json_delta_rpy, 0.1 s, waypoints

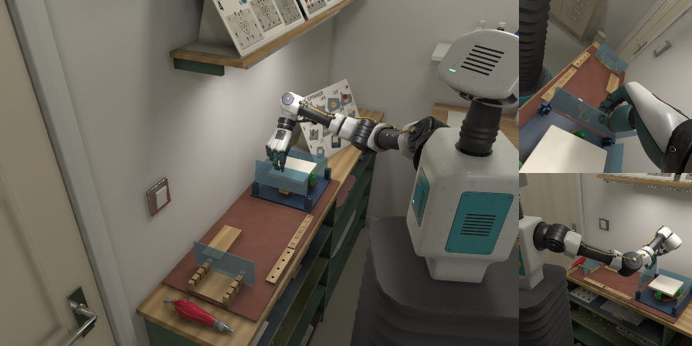R 409 -523 178, 2 8 -100, 34 94 8, 0, tips 15 40 124, 24 53 126, 6 54 126, -10 43 56, -22 42 51. Base. Camera 331 759 970, 10 -84 -54, -99 -12 -1

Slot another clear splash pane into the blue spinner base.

{"arm": {"position": {"x": 0.0, "y": -0.5, "z": -0.6}, "rotation": {"roll": 0.5, "pitch": 0.1, "yaw": 0.0}, "thumb": {"thumb_x": 1.7, "thumb_y": 10.8, "thumb_z": -3.8}, "index": {"index_x": -1.5, "index_y": -5.1, "index_z": -2.6}, "middle": {"middle_x": -0.3, "middle_y": -5.8, "middle_z": -3.1}, "ring": {"ring_x": 0.7, "ring_y": -0.5, "ring_z": 0.4}, "little": {"little_x": 0.7, "little_y": -0.9, "little_z": 0.7}}}
